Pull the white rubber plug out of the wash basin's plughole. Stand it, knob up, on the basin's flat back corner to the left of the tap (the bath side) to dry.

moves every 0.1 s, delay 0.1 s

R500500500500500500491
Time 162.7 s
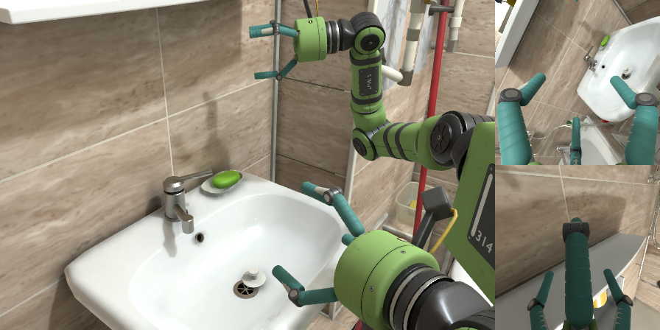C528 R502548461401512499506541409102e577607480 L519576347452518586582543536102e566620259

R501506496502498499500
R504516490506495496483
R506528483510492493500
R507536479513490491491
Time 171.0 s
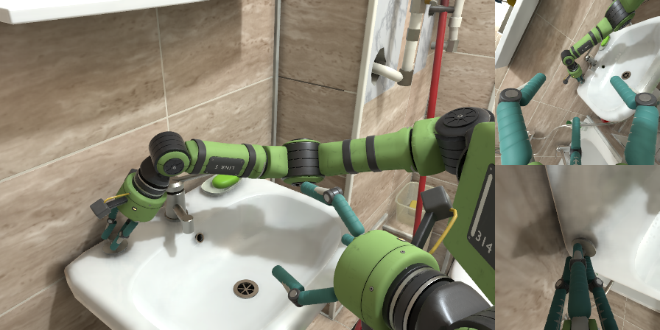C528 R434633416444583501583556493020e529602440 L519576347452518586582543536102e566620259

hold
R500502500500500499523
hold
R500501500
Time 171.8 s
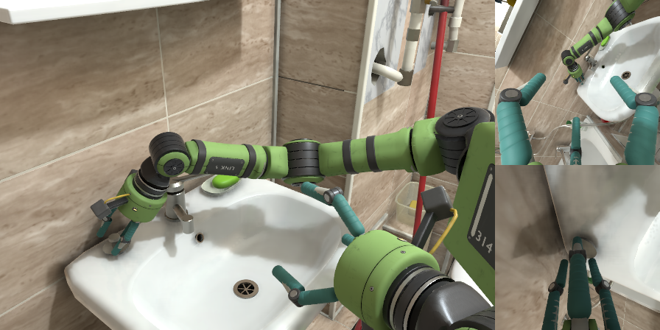C528 R434633416444583501583556493043e529603440 L519576347452518586582543536102e566620259

R508489500e503502504
R513478498
R518468494
R520461490500500500524
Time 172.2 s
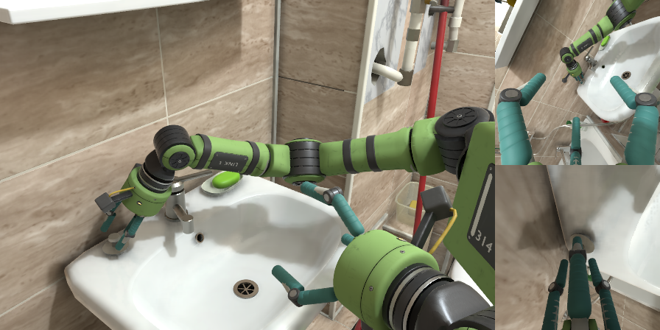C528 R436630416444583501583556493043e530603442 L519576347452518586582543536102e566620259

R520459486
R516463484500500500540
R512470485500500500538
R507480489
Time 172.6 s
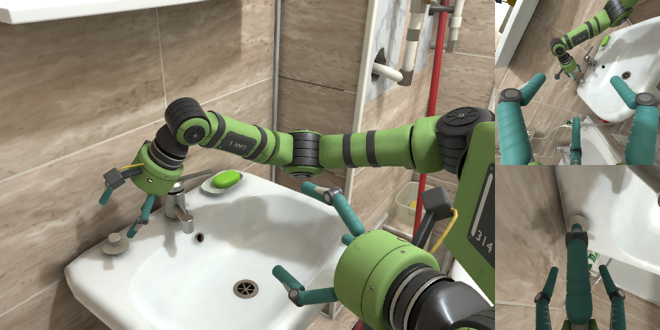C528 R444615412444583501582556493085e529599444 L519576347452518586582543536102e566620259

R503489494
R501497498
hold
hold
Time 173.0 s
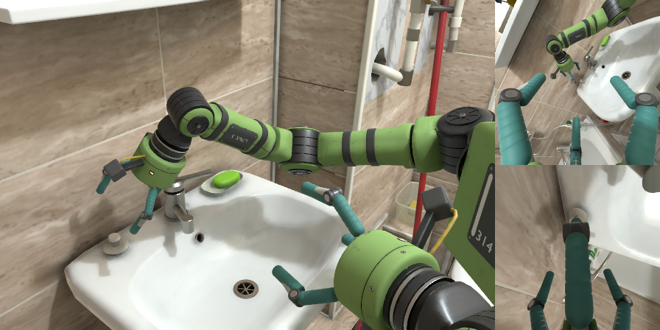C528 R445610409444583501583556493101e528597443 L519576347452518586582543536102e566620259

hold
hold
hold
hold
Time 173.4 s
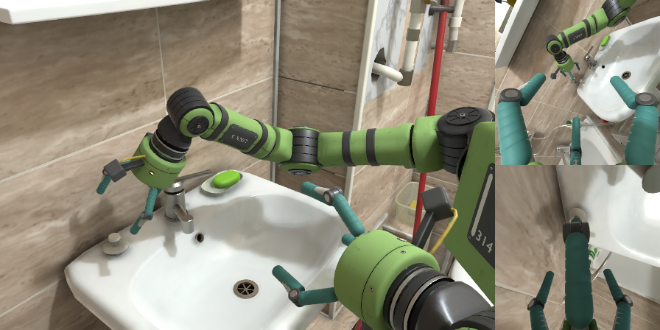C528 R445610409444583501583556493102e528597443 L519576347452518586582543536102e566620259

hold
hold
hold
hold
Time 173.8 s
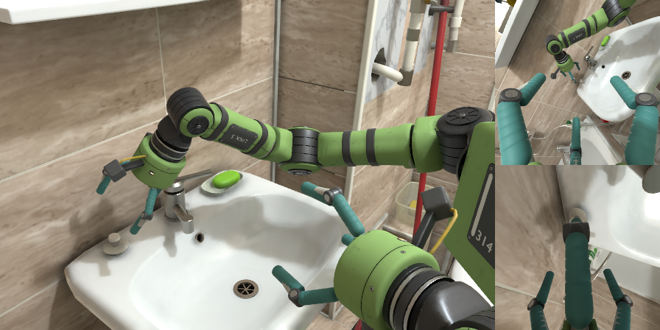C528 R445610409444583501583556493102e528597443 L519576347452518586582543536102e566620259

done
